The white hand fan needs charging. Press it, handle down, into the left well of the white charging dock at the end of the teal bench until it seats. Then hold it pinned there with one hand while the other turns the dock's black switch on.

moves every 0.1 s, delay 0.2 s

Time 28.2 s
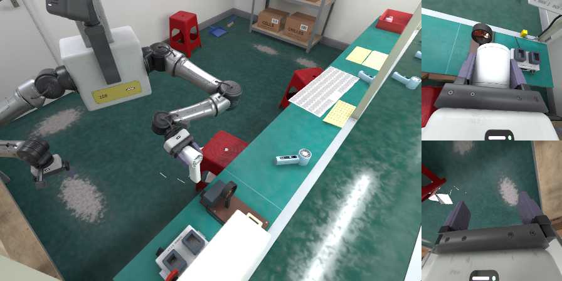C549 R348710376504600491413499451094e270680398 L485676374567543439435494425056e516663451

R542492460489494496500 L495504446495501500500
R542492460489494496500 L499506446496500501500
R542492460489493496500 L502508446497500501500
R542492460489493496500 L507511449498501500500
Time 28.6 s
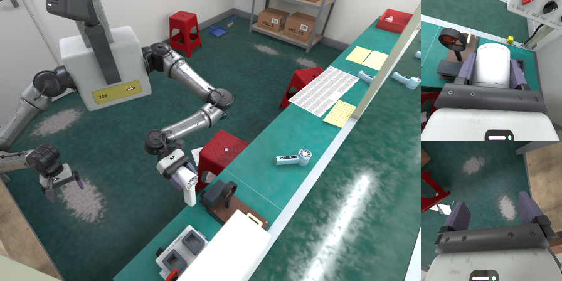C549 R366707360511597477417495444094e288690388 L482677351566539436435489425056e506664439

R542492460489494496500 L509511453498501500500
R542492461489494496500 L509509463
R542492461489494495500 L506507474
R542492460489494495500 L503504487
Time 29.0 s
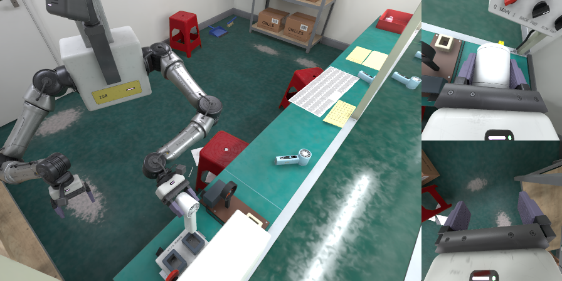C549 R383704343518591463423490437094e304692380 L485682330566538435435486426056e495664430

R542493460489493496500 L501501496
R542492460488493496500
R541492461488494495500
R541492460489494495500
